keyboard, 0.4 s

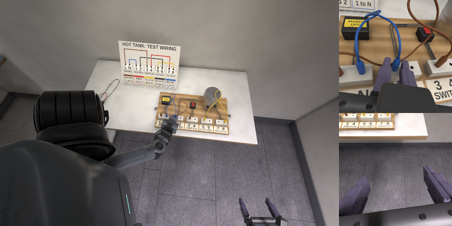R 349 708 -50, 9 65 75, 99 -14 0, 94. L 33 868 412, 33 45 83, 93 0 -37, 18. Base. Head 71 63. Camera 1770, 0 89 45, 100 0 0

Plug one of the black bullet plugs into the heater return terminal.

L> a14 r48 s29 i1 j2 x1
